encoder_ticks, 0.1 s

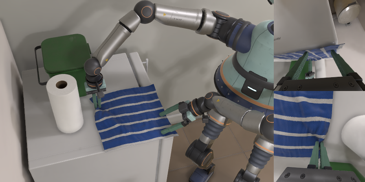R joints -66 132 18 63 -44 55 -67, 476 -508 17, 0 0 -100, 83 -56 0, 4. L joints 81 -13 -118 94 18 -54 95, 368 -235 16, 52 -60 -61, 75 66 0, 80. Torso joints 350. Camera 1081 198 1113, -53 -42 -74, -64 77 1
1300,3545,2248,2767,1552,2674,1286,4,2965,1900,711,3117,2253,1430,3132,80,350

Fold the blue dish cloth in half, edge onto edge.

1299,3547,2242,2777,1548,2668,1294,0,2962,1897,710,3107,2254,1435,3129,80,350
